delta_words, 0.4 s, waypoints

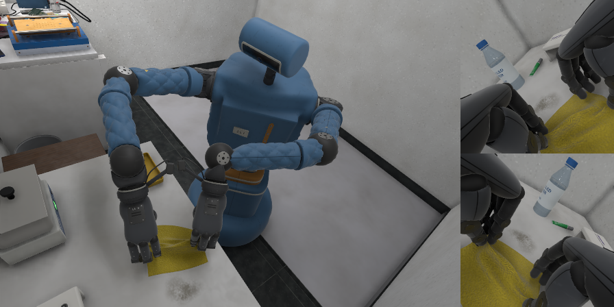R -90 617 275, 10 99 -1, 28 -4 -96, 30, tips 17 24 124, 26 70 124, 6 69 124, -15 70 121. L 18 606 285, -7 99 -15, 0 15 99, 0, tips 17 -38 123, 24 -51 125, 6 -48 123, -13 -48 121. Camera 1504, 12 70 70, 99 -17 0

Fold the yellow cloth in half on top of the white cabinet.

R right 1 down 16 away 2 tipaway 0 open 1t500500500i500500500m500500500r500499500 L right 1 up 1 near 1t505465482i498524488m500507496r500500500
